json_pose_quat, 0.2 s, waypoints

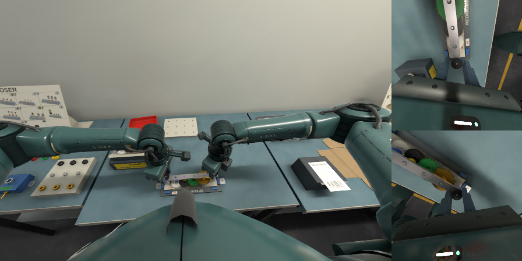R 348 -94 82, 0 0 -100, 72 -69 0, 25. L 347 90 83, 0 0 -100, -94 33 0, 32. Base. Camera 111 -6 543, 71 -5 -70, -7 -100 0
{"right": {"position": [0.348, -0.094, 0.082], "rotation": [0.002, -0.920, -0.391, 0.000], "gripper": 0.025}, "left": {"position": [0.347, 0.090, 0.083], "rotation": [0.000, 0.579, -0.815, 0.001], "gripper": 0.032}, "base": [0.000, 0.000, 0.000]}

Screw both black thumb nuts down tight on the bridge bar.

{"right": {"position": [0.349, -0.095, 0.082], "rotation": [0.001, -0.921, -0.390, 0.000], "gripper": 0.000}}
